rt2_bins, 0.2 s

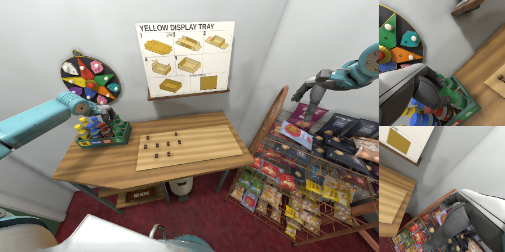R 565 -254 338, 0 0 -100, 100 0 0, 96, tips 15 -12 123, 21 106 124, 4 106 125. L 487 539 146, 3 -2 -100, -93 -37 -2, 21, tips 15 -28 124, 21 -66 125, 4 -63 125. Base. Camera 123 22 594, 69 19 -70, 26 -96 0

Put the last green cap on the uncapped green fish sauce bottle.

0 128 128 128 128 128 128 0 128 128 128 128 128 128 128 128 128 128 128 127 128 128 128 202 127 134 129 128 124 129 128 124 129 128 128 128
